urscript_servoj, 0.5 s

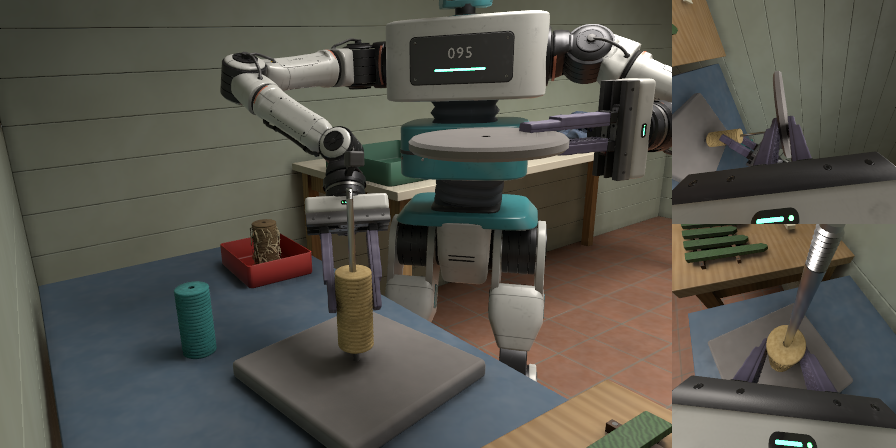R joints 89 34 -113 98 -132 44 -114, 597 -92 128, 57 24 -79, 38 -92 0, 54. L joints 33 62 -38 110 139 -19 19, 555 141 363, 59 -81 0, 0 0 100, 16. Torso joints 358. Base. Camera 1274 136 461, -90 -33 -28, -33 94 -5
servoj([1.5501, 0.5865, -1.9639, 1.7171, -2.3099, 0.7691, -1.9980]) # right
rq_move(147) # right
servoj([0.5745, 1.0798, -0.6656, 1.9224, 2.4344, -0.3401, 0.3327]) # left
rq_move(224) # left
set_torso([0.358])
set_base([0.000, 0.000, 0.0000])

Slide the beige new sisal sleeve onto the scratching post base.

servoj([1.4950, 0.5632, -1.9889, 1.6711, -2.3812, 0.7274, -1.9539]) # right
rq_move(108) # right
servoj([0.5654, 1.0722, -0.6566, 1.9190, 2.4385, -0.3426, 0.3224]) # left
rq_move(242) # left
set_base([0.000, 0.000, 0.0001])
